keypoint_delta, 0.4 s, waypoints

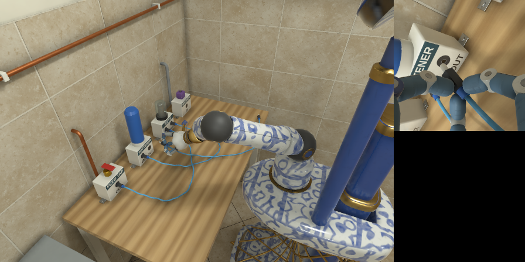R -180 827 928, -75 56 34, 51 83 -25, 12, tips 0 -15 131, 14 5 132, -11 5 132. Camera 907, -2 63 78, 100 3 0

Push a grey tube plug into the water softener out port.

R470519501505509498493489504t500500499i494498496m506499496
